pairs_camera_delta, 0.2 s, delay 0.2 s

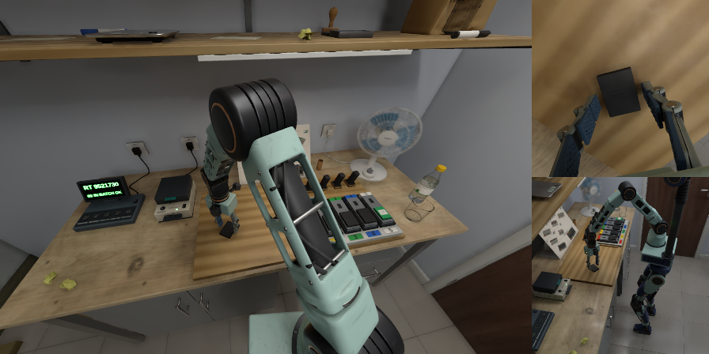R -159 202 738, 0 75 66, 93 25 -28, 64. Base. Camera 703, 0 -75 -67

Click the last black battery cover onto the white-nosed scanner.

position x=+0 y=+7 z=+9 rotation rx=+0.0 ry=+0.0 rz=+0.0 | base forward=+0 left=+0 turn_left=+0.0
